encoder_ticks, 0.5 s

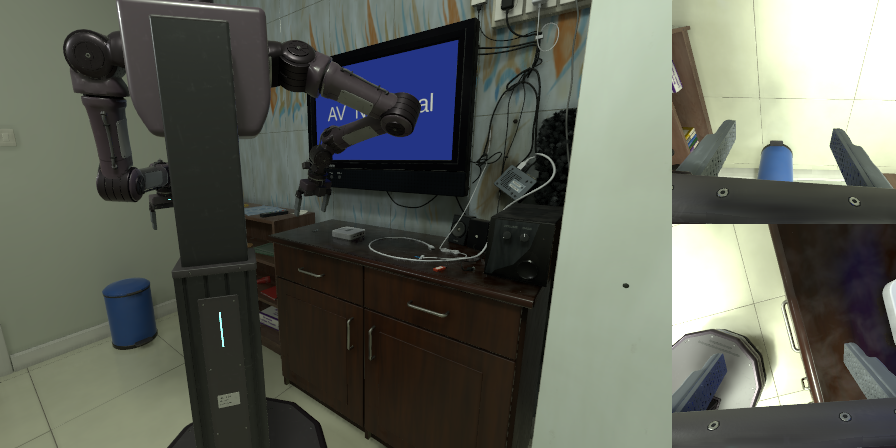R joints -39 60 12 127 -56 -33 72, 335 -300 930, 31 14 -94, 41 -91 0, 110. L joints 11 4 -8 85 10 -87 27, 538 228 878, 15 8 -98, -49 87 0, 88. Torso joints 861. Base. Camera -838 -73 1145, 94 -26 -22, -27 -96 -2
1609,2731,2183,3492,1414,1677,2871,110,2170,2093,1959,3015,2163,1060,2353,88,861,0,0,2048

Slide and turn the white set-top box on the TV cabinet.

1609,2731,2184,3490,1414,1679,2870,110,2172,2093,1958,3014,2163,1059,2354,88,861,5,-14,1997
